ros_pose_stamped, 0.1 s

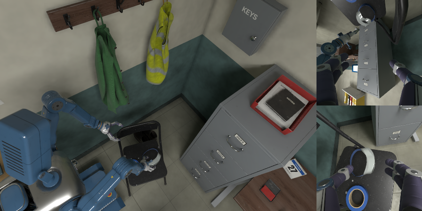R 644 -146 663, 61 5 -79, -6 -99 -11, 74, tips 0 -46 145, 12 45 147, -12 45 147. L 533 124 933, 62 -56 -55, 70 71 5, 96, tips 0 57 145, 12 -56 147, -12 -56 147. Camera 337 -411 2255, 38 36 -85, 79 -60 9
right_pose: {position: {x: 0.6439, y: -0.1462, z: 0.6630}, orientation: {x: -0.945, y: 0.043, z: -0.321, w: 0.041}}
right_gripper: {position: 0.0740}
right_thumb: {thumb_x: 0.0000, thumb_y: -0.0464, thumb_z: 0.1453}
right_index: {index_x: 0.0115, index_y: 0.0447, index_z: 0.1466}
right_middle: {middle_x: -0.0115, middle_y: 0.0447, middle_z: 0.1466}
left_pose: {position: {x: 0.5330, y: 0.1241, z: 0.9326}, orientation: {x: 0.344, y: 0.810, z: -0.158, w: 0.448}}
left_gripper: {position: 0.0961}
left_thumb: {thumb_x: 0.0000, thumb_y: 0.0570, thumb_z: 0.1454}
left_index: {index_x: 0.0115, index_y: -0.0562, index_z: 0.1466}
left_middle: {middle_x: -0.0115, middle_y: -0.0562, middle_z: 0.1466}

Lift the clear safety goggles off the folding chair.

right_pose: {position: {x: 0.6436, y: -0.1469, z: 0.6415}, orientation: {x: -0.945, y: 0.043, z: -0.322, w: 0.041}}
right_gripper: {position: 0.0744}
right_thumb: {thumb_x: 0.0000, thumb_y: -0.0471, thumb_z: 0.1459}
right_index: {index_x: 0.0115, index_y: 0.0451, index_z: 0.1466}
right_middle: {middle_x: -0.0115, middle_y: 0.0451, middle_z: 0.1466}
left_pose: {position: {x: 0.5324, y: 0.1239, z: 0.9105}, orientation: {x: 0.344, y: 0.810, z: -0.158, w: 0.448}}
left_gripper: {position: 0.0962}
left_thumb: {thumb_x: 0.0000, thumb_y: 0.0572, thumb_z: 0.1453}
left_index: {index_x: 0.0115, index_y: -0.0563, index_z: 0.1464}
left_middle: {middle_x: -0.0115, middle_y: -0.0563, middle_z: 0.1464}
